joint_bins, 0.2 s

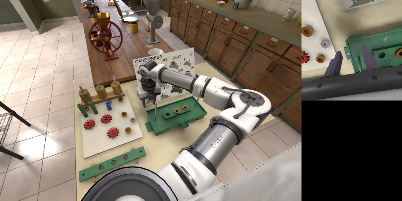R joints 79 95 -96 110 -87 83 30, 672 -192 132, 0 0 -100, 1 -100 0, 46. Torso joints 671. Base. Head -22 49. Camera 242 -29 680, 61 -25 -75, -37 -93 0

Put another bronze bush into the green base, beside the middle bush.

108 121 123 125 120 126 146 107 129 128 128 128 128 128
